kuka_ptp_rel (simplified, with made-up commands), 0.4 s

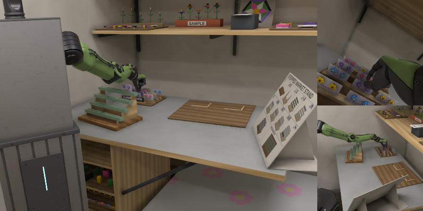R joints 46 41 32 -34 39, 611 -684 75, 24 -23 -94, 51 -79 33, 0, tips 20 37 125, 21 57 125, 5 34 78, -9 33 67. Torso joints 662. Base. Camera -1162 57 559, 86 -42 -30, -45 -89 -3

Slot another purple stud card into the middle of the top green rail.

PTP_REL {A1 0.44, A2 -0.51, A3 -2.65, A4 2.31, A5 0.00}
